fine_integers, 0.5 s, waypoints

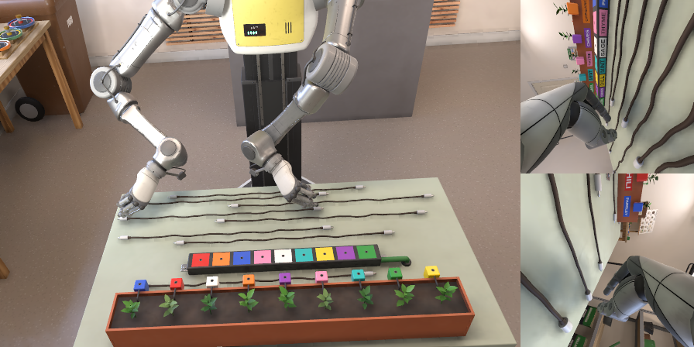R 508 -475 47, -2 -81 -58, 100 -3 0, 8, tips 16 33 135, 16 68 136, 7 47 81, -11 44 71. L 506 102 46, -4 81 -59, -100 -5 0, 8, tips 16 -33 134, 16 -68 135, 7 -47 80, -11 -43 71. Base. Camera 1483 -14 995, -76 -3 -65, 1 100 -6
50762,-47498,4680,16775,16344,-8598,786,1565,3332,13481,1639,6771,13569,683,4703,8064,-1077,4363,7137,50600,10158,4581,-16971,16226,8665,840,1567,-3306,13424,1641,-6804,13539,684,-4728,8046,-1111,-4291,7108,0,0,0

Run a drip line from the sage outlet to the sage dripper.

50945,-47336,935,15740,15467,-9510,812,1572,3314,13485,1610,6835,13577,676,4690,8002,-1079,4399,7142,50511,10263,908,-15775,15421,9514,846,1510,-3311,13419,1620,-6853,13546,676,-4713,8002,-1113,-4291,7115,14,12,0
